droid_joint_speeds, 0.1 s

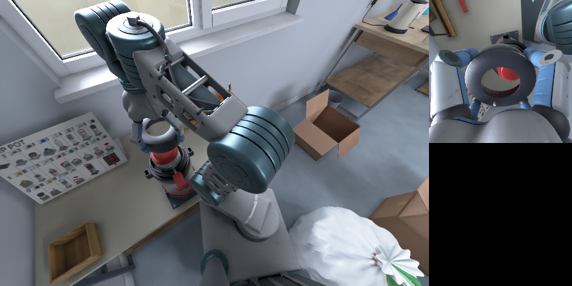R joints -53 9 -22 103 0 98 -105, 317 278 410, 1 1 -100, -86 52 0, 123, tips 0 -70 157, 71 0 158, 0 72 158, -72 0 158. Torso joints 583. Base. Camera 9 153 782, 53 -8 -84, -14 -99 0

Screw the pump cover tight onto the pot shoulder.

[-0.12, -0.01, -0.20, 0.66, -0.13, -0.41, 0.19, 0.32, 0.000, 0.000, 0.000, 0.000, 0.000, 0.000, 0.000, 0.000, 0.000, 0.000, 0.000, 0.000, 0.000, 0.000, 0.000, 0.00]
